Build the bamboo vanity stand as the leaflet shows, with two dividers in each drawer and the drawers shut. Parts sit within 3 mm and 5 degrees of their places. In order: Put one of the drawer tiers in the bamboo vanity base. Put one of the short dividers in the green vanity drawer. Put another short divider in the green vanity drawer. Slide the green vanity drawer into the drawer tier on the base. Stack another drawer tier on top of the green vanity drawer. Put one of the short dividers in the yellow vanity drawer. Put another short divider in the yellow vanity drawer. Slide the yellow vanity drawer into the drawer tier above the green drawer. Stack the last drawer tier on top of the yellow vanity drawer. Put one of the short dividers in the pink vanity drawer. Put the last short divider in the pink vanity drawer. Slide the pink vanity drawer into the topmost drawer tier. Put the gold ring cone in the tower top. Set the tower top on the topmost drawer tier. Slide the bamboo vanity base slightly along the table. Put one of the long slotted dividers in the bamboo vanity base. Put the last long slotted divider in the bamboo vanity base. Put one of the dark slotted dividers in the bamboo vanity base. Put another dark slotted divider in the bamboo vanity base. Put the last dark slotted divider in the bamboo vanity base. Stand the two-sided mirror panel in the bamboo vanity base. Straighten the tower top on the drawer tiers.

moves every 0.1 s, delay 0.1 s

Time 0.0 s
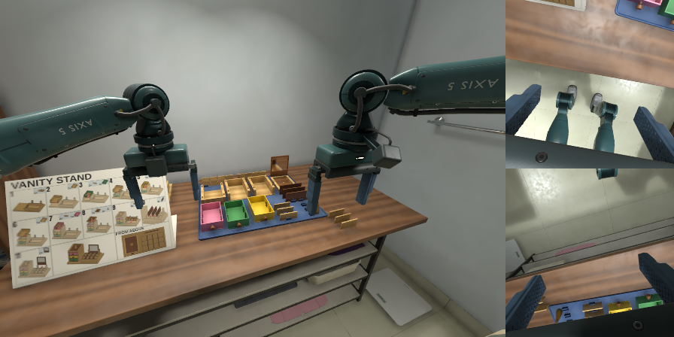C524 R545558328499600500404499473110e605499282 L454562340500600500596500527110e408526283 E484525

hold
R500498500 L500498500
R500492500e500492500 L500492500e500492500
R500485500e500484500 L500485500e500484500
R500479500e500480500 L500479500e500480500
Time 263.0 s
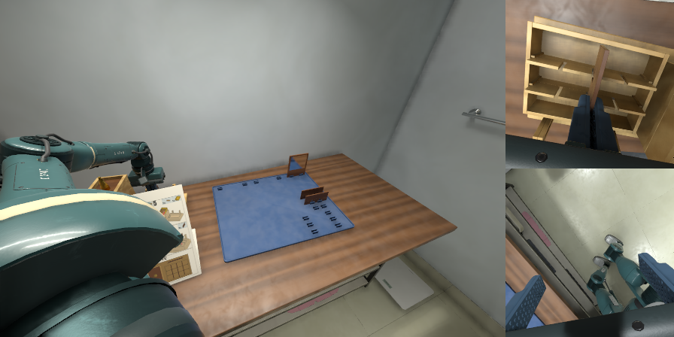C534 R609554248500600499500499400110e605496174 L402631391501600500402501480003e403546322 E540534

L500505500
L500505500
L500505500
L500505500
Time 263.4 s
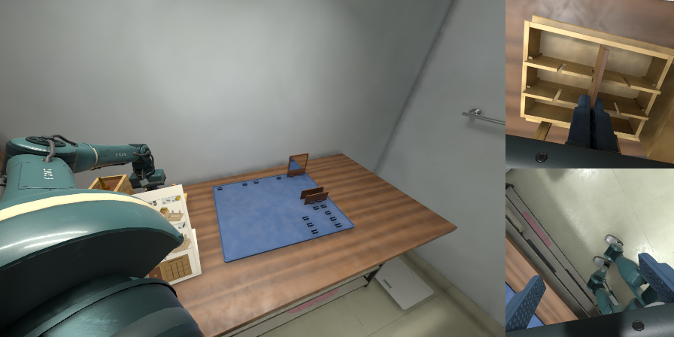C534 R609554248500600499500499400110e605496174 L402634391500600501402501480003e404546323 E540534

L500505500
L500505500
L500505500
L500505500
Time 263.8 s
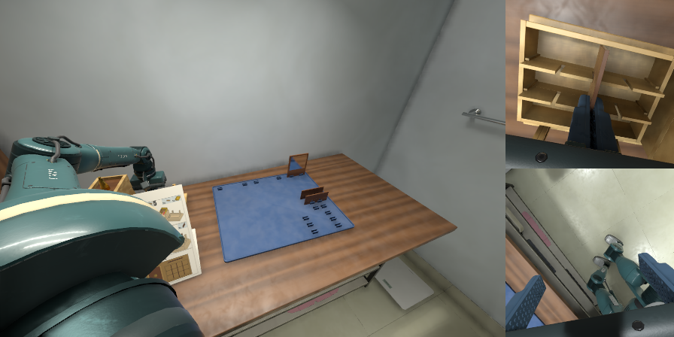C534 R609554248500600499500499400110e605496174 L402636391500600500402501480003e405547324 E540534

L500505500
L500505500
L500505500
L500506500
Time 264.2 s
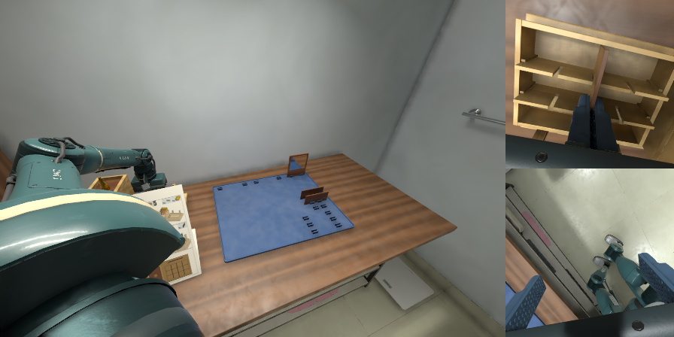C534 R609554248500600499500499400110e605496174 L402638391500600500402501480003e406548325 E540534

L500506500
L500505500
L500505500
L500505500
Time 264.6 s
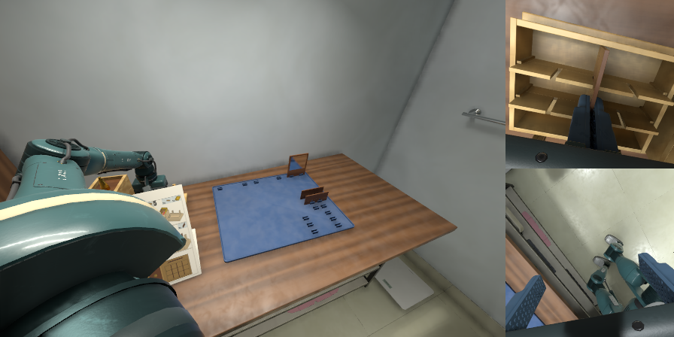C534 R609554248500600499500499400110e605496174 L402641391500600500402500480003e407549326 E540534

L500505500
L500505500
L500505500
hold
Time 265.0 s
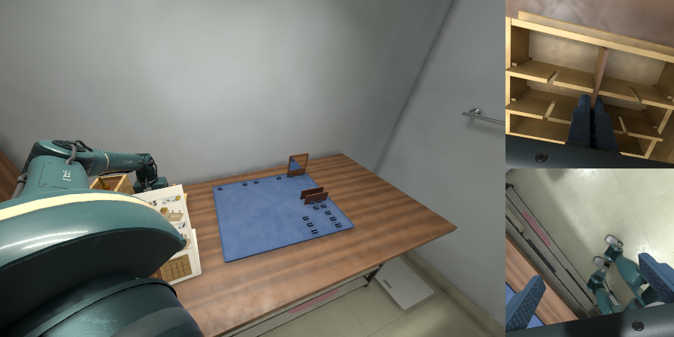C533 R609554248500600499500499400110e605496174 L402643391500600501402501480003e408550326 E540534

L500500500
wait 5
L500500500500500500517
hold
hold
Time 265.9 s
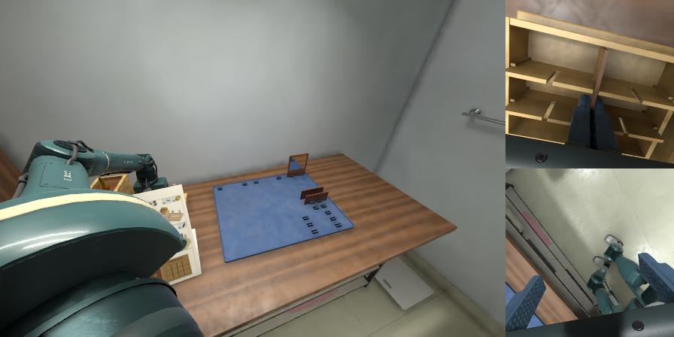C534 R609554248500600499500499400110e605496174 L402643391500600501402501480009e408550326 E540534

hold
hold
L500493500
L500482500
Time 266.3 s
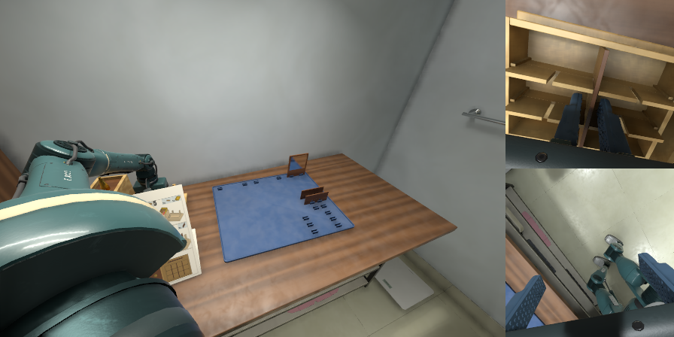C534 R609554248500600499500499400110e605496174 L402643391500600500402500480020e407549326 E540534

L507472501500503500500
L519468503499508500500
L535475506499514500500
L549488508500519500500
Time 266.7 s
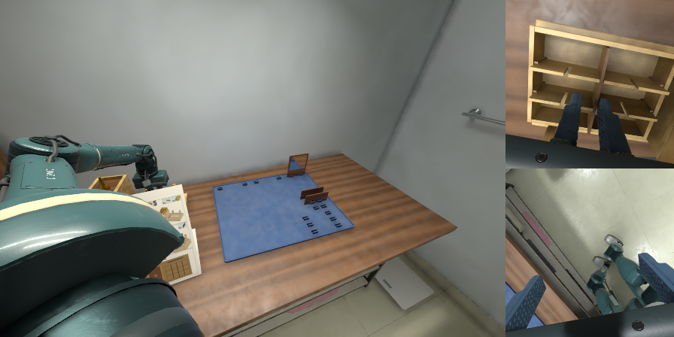C533 R609554248500600499500499400110e605496174 L408631392500600500401500488020e405546323 E540534

L558498510500522500500
L559502511500524500500
L559504510500524500500
L558505510500523500500
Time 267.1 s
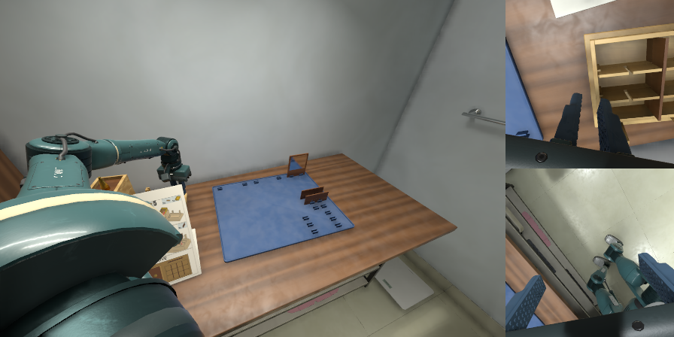C534 R609554248500600499500499400110e605496174 L433630396500600500403500522020e412549330 E540534

L558506510500523499500
L558507511500523499500
L557507511500523500500e538508520
L556506510501522500500e540506519
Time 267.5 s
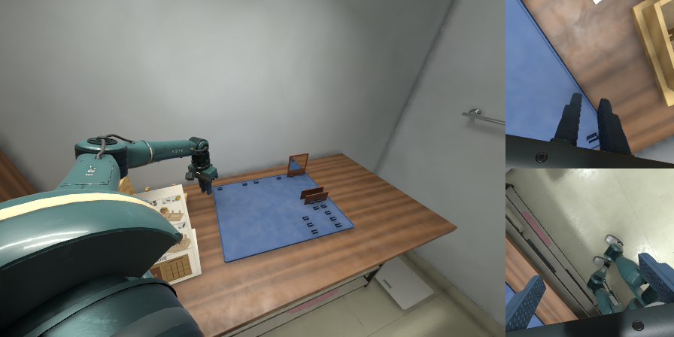C534 R609554248500600499500499400110e605496174 L460632401501600500417501555020e428554339 E540534

L551505509501520500500
L542505507500517500500
L532504506500513500500
L523503504500509500500
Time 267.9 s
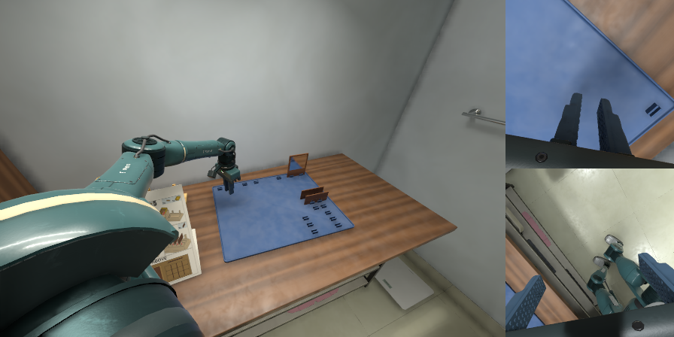C534 R609554248500600499500499400110e605496174 L480634404500600500436500577020e443557344 E540534

L513502502500505499500
L505501501
L501500500501500500500
hold
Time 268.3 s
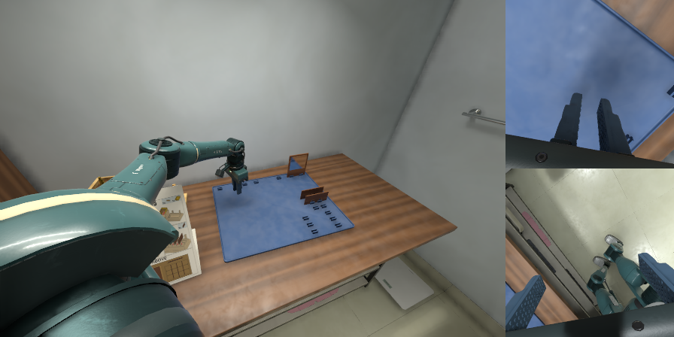C534 R609554248500600499500499400110e605496174 L486635405501600500441501581020e446557345 E540534

hold
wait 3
L499500500
hold
hold
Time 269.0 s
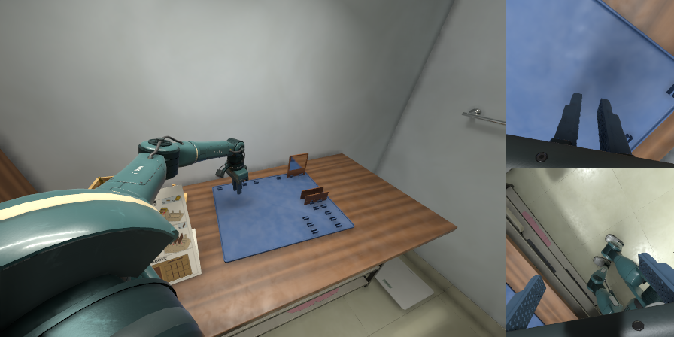C534 R609554248500600499500499400110e605496174 L485635405500600500441500581020e446557345 E540534

hold
B503498494
B509491479
B517484462
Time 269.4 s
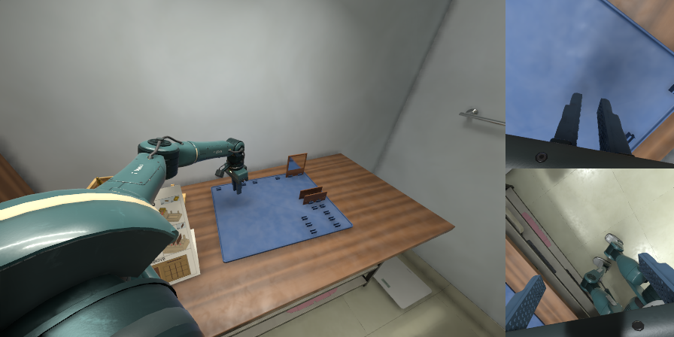C534 R609553248500600499500499400110e606496173 L486635405501600500441500581020e447557344 E540534

B522479452
L502500500 B522479451
B517483461
B510491478
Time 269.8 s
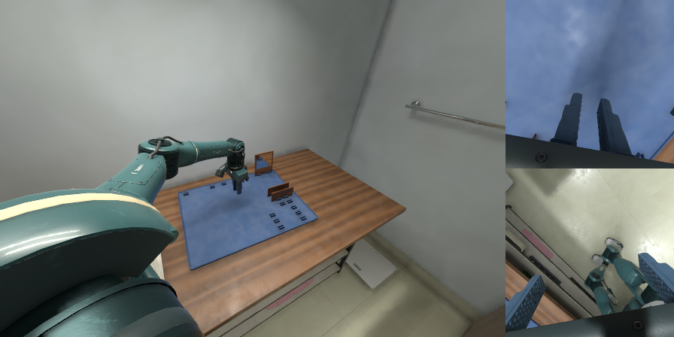C534 R609554248499600499500499400110e604496174 L485635405500600500441500581020e445557344 E540534

B506498488
B512502480
B522502463
B530502451
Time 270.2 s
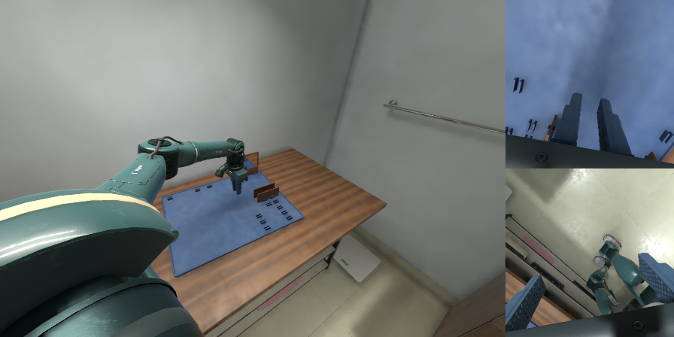C533 R609553248500600500500500400110e606496174 L485635405501600501441500581020e447557345 E540534

B531501451
B524501461
B513501478
hold
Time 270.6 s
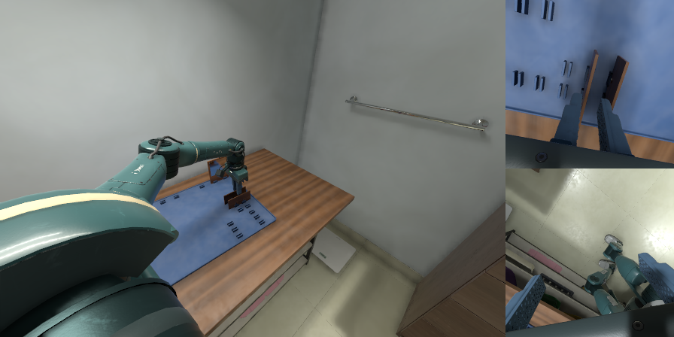C534 R609554248499600499500499400110e604496173 L485635405500600500441500581020e445557344 E540534

hold
hold
hold
hold
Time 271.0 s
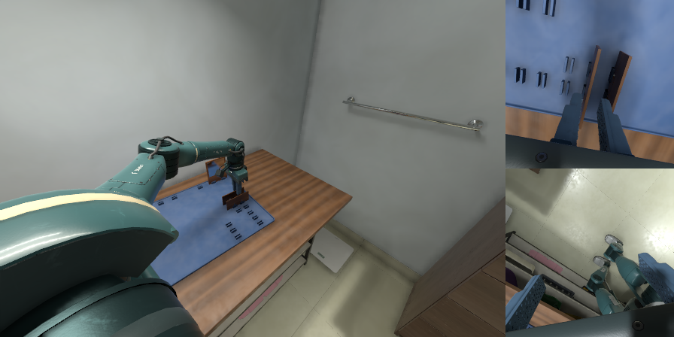C534 R609554248500600499500499400110e605496174 L485635405500600500441500581020e446557345 E540534

hold
hold
L502503501
L504507502
L504508501
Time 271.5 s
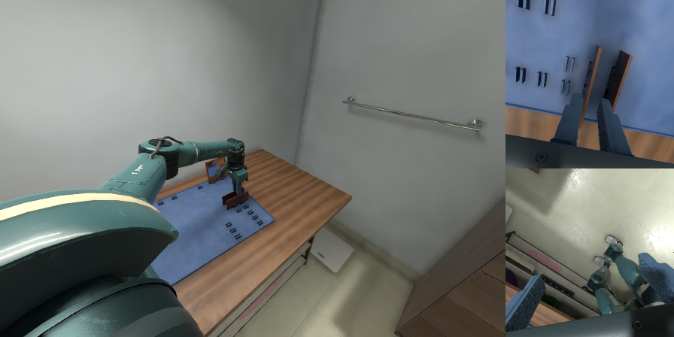C534 R609554248500600499500499400110e605496174 L486637405500600500441500581020e447558345 E540534

L501507501
L500504501
hold
hold
